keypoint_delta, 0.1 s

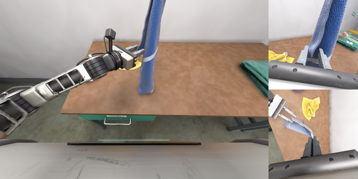R 87 -9 384, -6 90 44, -9 -45 89, 3. L 19 248 367, 68 17 71, 72 0 -69, 30. Base. Head 0 58. Camera 1338, 0 85 53, 100 0 0

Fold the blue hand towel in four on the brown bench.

R500500500499498504500502496 L505502505479498521521498479 B500500500 E500500
